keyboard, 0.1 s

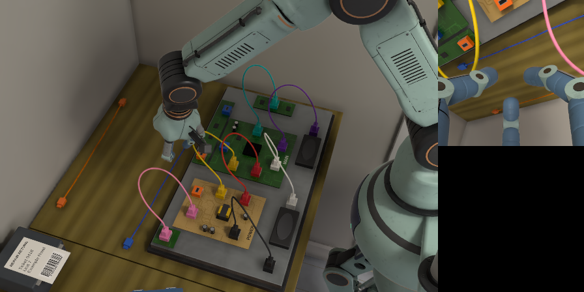R -92 896 764, -10 97 20, -98 -6 -20, 31, tips 0 -24 147, 20 12 147, -21 12 147. Base. Camera 1907, 0 76 65, 100 0 0

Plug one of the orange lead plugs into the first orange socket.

> a14 f4 w23 i3 q4 l1
